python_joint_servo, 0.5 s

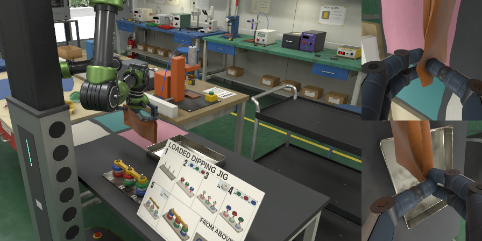R joints -28 -27 120 5 -100 37, 320 -133 207, 52 -8 -85, 84 -14 53, 0, tips 0 9 139, 12 16 145, -12 18 145. L joints -34 -19 115 4 -103 26, 353 66 207, 53 -8 -85, -84 13 -53, 0, tips 0 14 144, 12 -5 145, -12 -3 146. Torso joints 842. Base. Camera -626 -1132 814, 69 60 -41, 66 -75 2
right.servo_j([-0.484, -0.474, 2.099, 0.089, -1.737, 0.651])
right.gripper.move(0.000)
right.move_thumb(0.000, 0.009, 0.139)
right.move_index(0.012, 0.016, 0.145)
right.move_middle(-0.012, 0.018, 0.145)
left.servo_j([-0.594, -0.330, 2.002, 0.062, -1.794, 0.452])
left.gripper.move(0.000)
left.move_thumb(0.000, 0.014, 0.144)
left.move_index(0.012, -0.005, 0.145)
left.move_middle(-0.012, -0.003, 0.146)
torso.move(0.842)
base.move(0.000, 0.000, 0.000)

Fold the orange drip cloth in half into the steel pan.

right.servo_j([-0.139, -0.415, 2.062, 0.042, -1.779, 0.305])
right.move_thumb(0.000, 0.019, 0.133)
right.move_index(0.012, 0.002, 0.140)
right.move_middle(-0.012, 0.008, 0.141)
left.servo_j([-0.683, -0.132, 1.832, 0.076, -1.815, 0.543])
left.move_thumb(0.000, 0.011, 0.143)
left.move_index(0.012, -0.003, 0.145)
left.move_middle(-0.012, -0.001, 0.145)
